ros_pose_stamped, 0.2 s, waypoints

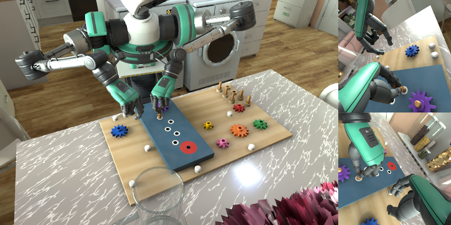R 522 -127 904, 0 0 -100, 71 71 0, 27, tips 15 26 124, 24 68 125, 6 68 125, -10 40 66, -21 39 60. L 466 -13 857, 3 -1 -100, -65 76 -3, 1, tips 16 -38 124, 24 -51 125, 7 -56 125, -11 -43 56, -22 -42 51. Base. Camera 1172 -166 1447, -74 20 -65, 27 96 0
right_pose: {position: {x: 0.5216, y: -0.1271, z: 0.9040}, orientation: {x: -0.382, y: -0.924, z: -0.002, w: 0.001}}
right_gripper: {position: 0.0274}
right_thumb: {thumb_x: 0.0149, thumb_y: 0.0258, thumb_z: 0.1243}
right_index: {index_x: 0.0236, index_y: 0.0683, index_z: 0.1253}
right_middle: {middle_x: 0.0064, middle_y: 0.0681, middle_z: 0.1252}
right_ring: {ring_x: -0.0098, ring_y: 0.0404, ring_z: 0.0663}
right_little: {little_x: -0.0211, little_y: 0.0394, little_z: 0.0597}
left_pose: {position: {x: 0.4665, y: -0.0132, z: 0.8568}, orientation: {x: -0.345, y: 0.938, z: -0.012, w: 0.014}}
left_gripper: {position: 0.0009}
left_thumb: {thumb_x: 0.0159, thumb_y: -0.0377, thumb_z: 0.1241}
left_index: {index_x: 0.0242, index_y: -0.0510, index_z: 0.1255}
left_middle: {middle_x: 0.0068, middle_y: -0.0563, middle_z: 0.1254}
left_ring: {ring_x: -0.0105, ring_y: -0.0431, ring_z: 0.0559}
left_little: {little_x: -0.0220, little_y: -0.0420, little_z: 0.0507}
base: {forward: 0.0000, left: 0.0000, turn_left: 0.000}

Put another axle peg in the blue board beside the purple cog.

right_pose: {position: {x: 0.5216, y: -0.1275, z: 0.9044}, orientation: {x: -0.382, y: -0.924, z: -0.002, w: 0.001}}
right_gripper: {position: 0.0276}
right_thumb: {thumb_x: 0.0151, thumb_y: 0.0260, thumb_z: 0.1243}
right_middle: {middle_x: 0.0064, middle_y: 0.0678, middle_z: 0.1251}
right_ring: {ring_x: -0.0098, ring_y: 0.0397, ring_z: 0.0656}
right_little: {little_x: -0.0217, little_y: 0.0394, little_z: 0.0589}
left_pose: {position: {x: 0.4665, y: -0.0132, z: 0.8508}, orientation: {x: -0.346, y: 0.938, z: -0.012, w: 0.014}}
left_gripper: {position: 0.0000}
left_thumb: {thumb_x: 0.0166, thumb_y: -0.0500, thumb_z: 0.1201}
left_index: {index_x: 0.0225, index_y: -0.0453, index_z: 0.1227}
left_middle: {middle_x: 0.0060, middle_y: -0.0463, middle_z: 0.1204}
left_ring: {ring_x: -0.0108, ring_y: -0.0434, ring_z: 0.0558}
left_little: {little_x: -0.0208, little_y: -0.0402, little_z: 0.0522}
base: {forward: 0.0002, left: 0.0008, turn_left: 0.000}
